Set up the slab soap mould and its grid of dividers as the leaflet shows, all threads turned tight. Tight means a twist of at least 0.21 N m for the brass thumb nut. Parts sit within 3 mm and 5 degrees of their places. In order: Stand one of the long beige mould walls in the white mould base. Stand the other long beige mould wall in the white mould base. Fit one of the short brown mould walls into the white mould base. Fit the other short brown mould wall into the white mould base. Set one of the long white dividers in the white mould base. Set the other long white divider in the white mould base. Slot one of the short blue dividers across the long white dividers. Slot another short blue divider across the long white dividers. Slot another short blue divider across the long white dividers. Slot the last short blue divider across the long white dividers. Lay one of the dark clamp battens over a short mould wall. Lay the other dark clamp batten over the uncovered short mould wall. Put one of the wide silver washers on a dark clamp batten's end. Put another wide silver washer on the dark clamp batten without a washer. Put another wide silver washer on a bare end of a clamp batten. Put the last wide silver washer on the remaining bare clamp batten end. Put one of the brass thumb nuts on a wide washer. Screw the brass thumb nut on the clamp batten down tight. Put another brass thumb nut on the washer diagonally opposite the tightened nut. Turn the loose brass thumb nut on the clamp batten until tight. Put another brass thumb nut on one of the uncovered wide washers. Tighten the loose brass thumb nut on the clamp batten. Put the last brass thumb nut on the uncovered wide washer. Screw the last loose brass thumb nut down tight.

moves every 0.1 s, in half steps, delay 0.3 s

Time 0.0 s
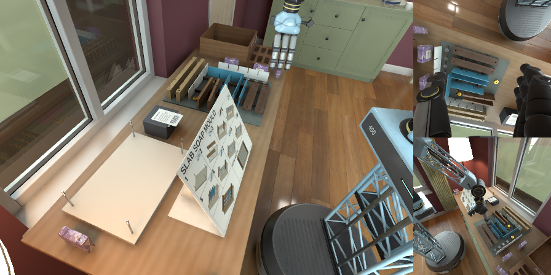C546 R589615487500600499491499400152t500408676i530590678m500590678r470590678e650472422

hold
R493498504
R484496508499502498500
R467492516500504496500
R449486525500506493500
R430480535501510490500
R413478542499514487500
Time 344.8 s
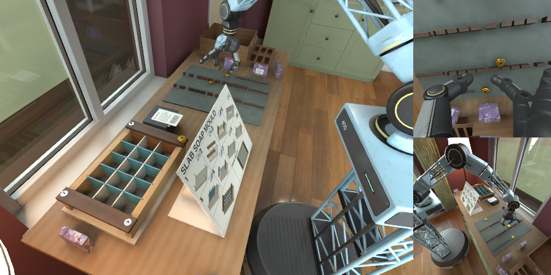C546 R541656531500600499409501542037t500468676i530624657m500529678r470624657e585517452

R518554548503484501500
R507546522503490501500
R501528504
R500514500
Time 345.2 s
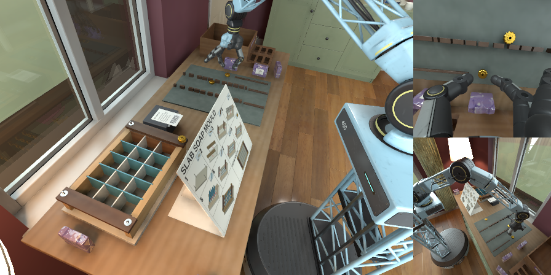C546 R548664549500600499403501525037t500468676i530624657m500529678r470624657e590532463

R500506500
hold
hold
hold
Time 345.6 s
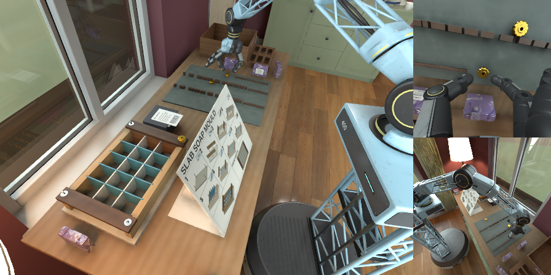C546 R548669551500600500403500522037t500468676i530624657m500529678r470624657e589535464

R500500500500498500500
R499500498500494500500
R499502498500490500500
R499502498500484500500
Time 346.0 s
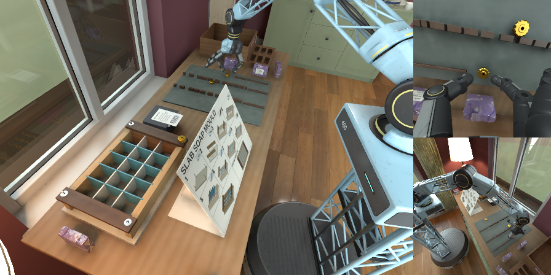C546 R548670551500600500402500522037t500468676i530624657m500529678r470624657e589535464

R499502498500482500500
R497502499500486500500
R499504498500492500500
R499508498500496500500
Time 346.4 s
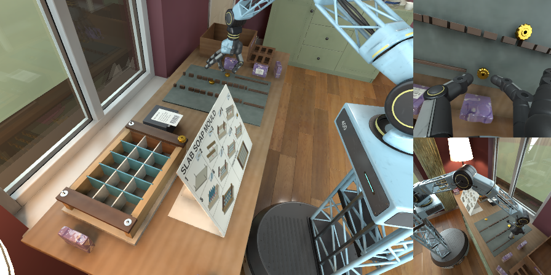C546 R548670550500600500401500512037t500468676i530624657m500529678r470624657e590535465

R500512500
R500512500
R500512500
R502510499
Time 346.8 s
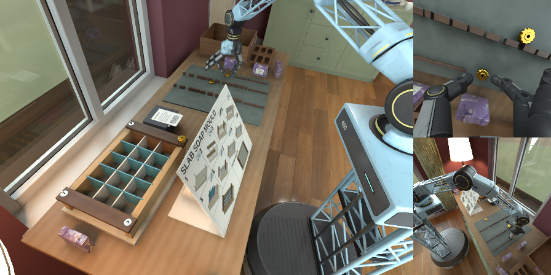C546 R547672550500600500400500508037t500468676i530624657m500529678r470624657e590536465

R500510500
R500512500
R500512500
R500512500
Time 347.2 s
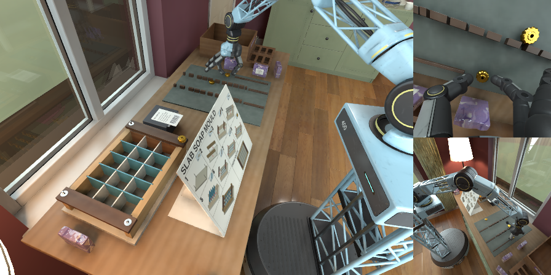C546 R548674550500600500400500508037t500468676i530624657m500529678r470624657e590538466

R500510500
R501508497
R500500500
hold
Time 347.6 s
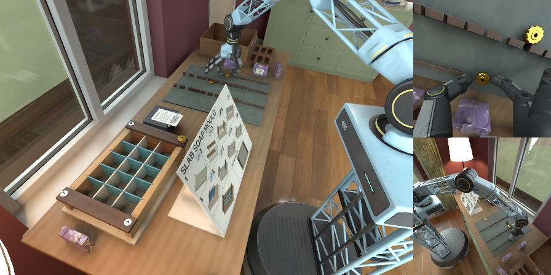C546 R547676550500600500400500508037t500469676i530624657m500529678r470624657e590540466

R500500500
hold
hold
Rt500499500
Rt500502500m500498500
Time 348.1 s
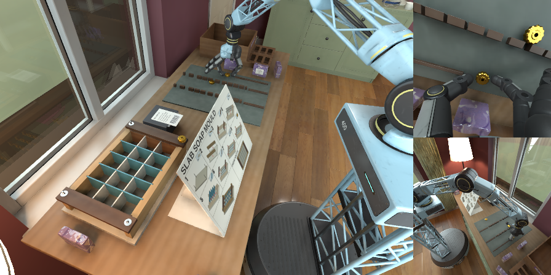C546 R547676550500600500400500508037t500469676i530624657m500529678r470624657e590539466

R499498498t500504500m500496500
hold
Rt500504500m500496500
Rt500504500m500496500
Rt500504500m500496500
Rt500499500m500500501
Rt500503499i500499501m500494498r500499501
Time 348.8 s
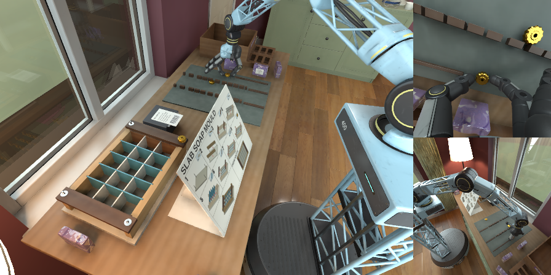C546 R547676550500600500400500508029t500473676i530624657m500525678r470624657e590539466

Rt500507497i500496504m500487495r500494505
Rt500512496i500491507m500483493r500493506
Ri500491507r500492506
Ri500492506m500485495r500492506
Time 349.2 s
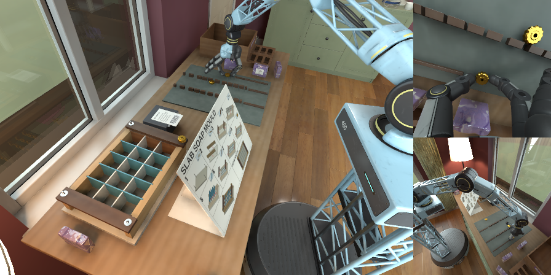C546 R547676550500600500400500508026t500474676i530624658m500523678r470624658e590539466

R502494499i500492506r500492506
R502484499i500492505r500492505
R500466500500498500500i500492505r500492505
R499446498500494500500i500492505m500484495r500492505
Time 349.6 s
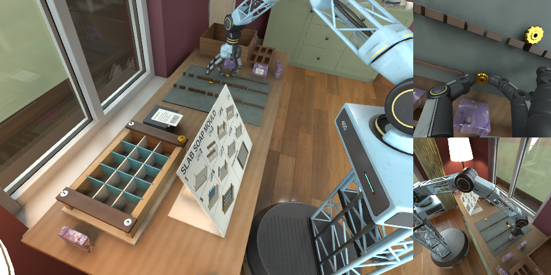C546 R547676550500600500400500508024t500475675i530614666m500522677r470614665e590539466

R492428488500490500500i500492505r500492505
R482418469500482500500r500492504
R465420449500476500500
R451440427500472500500i500499500r500495502
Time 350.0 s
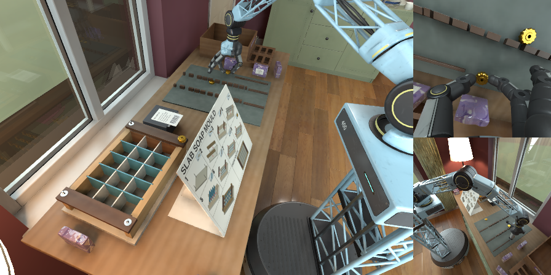C546 R547668550500600500400500505024t500475675i530604672m500522677r470604672e591532464

R442462414500470500500
R436478405499468498500
R436484405499466498500i500498501m500484494r500498501
R436488405499464498500
